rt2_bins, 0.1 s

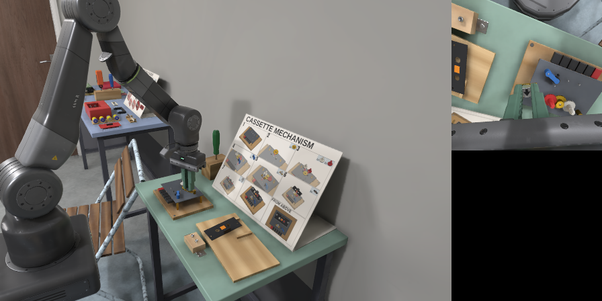R 482 64 104, 0 0 -100, -47 88 -1, 12. Camera 165 -759 607, 44 80 -40, 88 -47 2

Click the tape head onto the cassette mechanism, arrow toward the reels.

0 123 145 127 127 128 106 255
